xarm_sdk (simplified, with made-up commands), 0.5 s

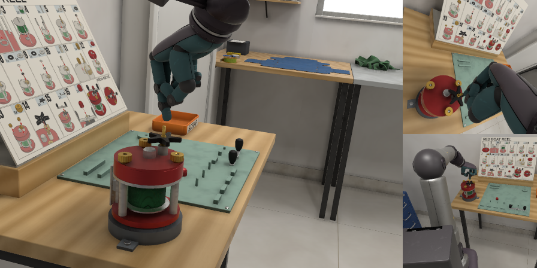R 569 -92 168, 0 0 -100, 56 -83 0, 0, tips 25 47 83, 17 50 125, 6 44 79, -10 40 69, -24 38 65. Base. Camera 588 554 339, -10 -95 -29, -99 8 8
arm.set_servo_cartesian([569.5, -92.1, 168.3, 179.8, 0.1, 34.4])
arm.set_gripper_position(0)
arm.move_thumb(24.6, 46.6, 82.5)
arm.move_index(17.0, 49.9, 125.1)
arm.move_middle(6.0, 43.7, 78.5)
arm.move_ring(-9.9, 40.0, 69.2)
arm.move_little(-23.8, 38.0, 65.4)
base.move(0.0, 0.0, 0.0)

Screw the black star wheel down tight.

arm.set_servo_cartesian([571.5, -97.5, 168.6, 174.2, -1.2, 31.8])
arm.move_thumb(21.4, 44.1, 80.1)
arm.move_index(16.9, 48.3, 124.5)
arm.move_middle(6.0, 43.2, 74.3)
arm.move_ring(-10.1, 39.9, 66.5)
arm.move_little(-21.8, 38.0, 60.4)
